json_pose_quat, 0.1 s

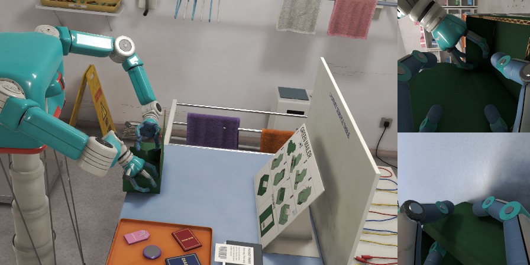R 475 -135 39, 69 -9 -72, -43 75 -50, 36, tips 0 -23 123, 22 0 122, 0 26 122, -25 0 122. L 451 49 104, -5 -99 -16, -70 15 -70, 79, tips 0 46 123, 46 0 123, 0 -46 124, -45 0 123. Base. Camera 481 -1591 1087, 9 87 -49, 99 -5 9
{"right": {"position": [0.475, -0.135, 0.039], "rotation": [0.332, -0.309, 0.875, -0.169], "gripper": 0.036, "thumb": [0.000, -0.023, 0.123], "index": [0.022, 0.000, 0.122], "middle": [0.000, 0.026, 0.122], "ring": [-0.025, 0.000, 0.122]}, "left": {"position": [0.451, 0.049, 0.104], "rotation": [0.264, 0.271, -0.710, 0.594], "gripper": 0.079, "thumb": [0.000, 0.046, 0.123], "index": [0.046, 0.000, 0.123], "middle": [0.000, -0.046, 0.124], "ring": [-0.045, 0.000, 0.123]}, "base": [0.000, 0.000, 0.000]}

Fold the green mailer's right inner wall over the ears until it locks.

{"right": {"position": [0.476, -0.135, 0.038], "rotation": [0.331, -0.309, 0.875, -0.170], "gripper": 0.044, "thumb": [0.000, -0.024, 0.123], "index": [0.024, 0.000, 0.123], "middle": [0.000, 0.034, 0.124], "ring": [-0.023, 0.000, 0.122]}, "left": {"position": [0.449, 0.051, 0.091], "rotation": [0.269, 0.275, -0.707, 0.594], "gripper": 0.088, "thumb": [0.000, 0.055, 0.122], "ring": [-0.057, 0.000, 0.122]}}
